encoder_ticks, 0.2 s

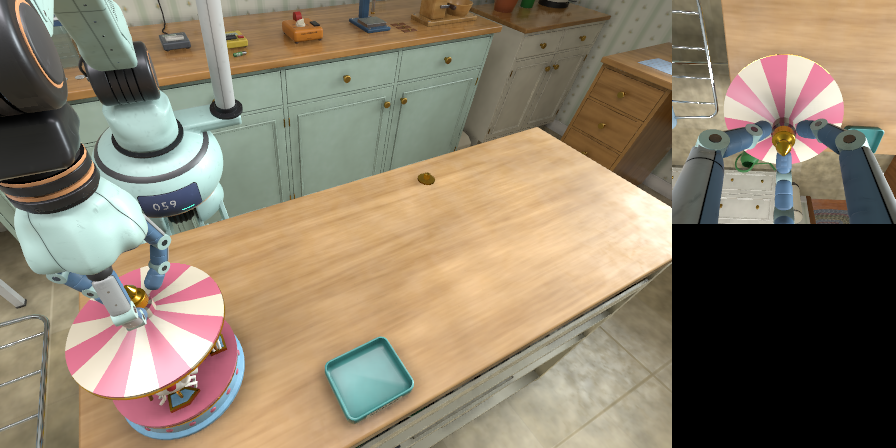R joints 4 26 66 1 78 -67, 559 -34 214, 0 0 -100, 44 90 0, 32, tips 0 -24 147, 21 12 147, -20 12 146. Torso joints 225. Base. Camera 842 59 548, -62 33 -71, 45 89 3
2089,2342,2804,2055,2934,1282,32,0,-24,147,21,12,147,-20,12,146,225,0,0,2048

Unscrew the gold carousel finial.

2089,2342,2803,2054,2935,1595,31,0,-23,147,21,12,147,-20,12,146,225,0,0,2048
